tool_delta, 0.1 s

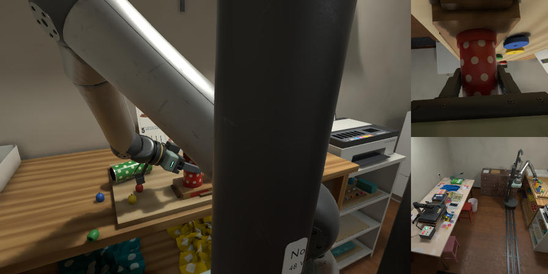R -37 320 650, 74 49 45, -52 0 86, 57. Base. Camera 419, 0 33 95, 100 -1 0

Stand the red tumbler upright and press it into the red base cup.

R496500496500501500490 B500500500
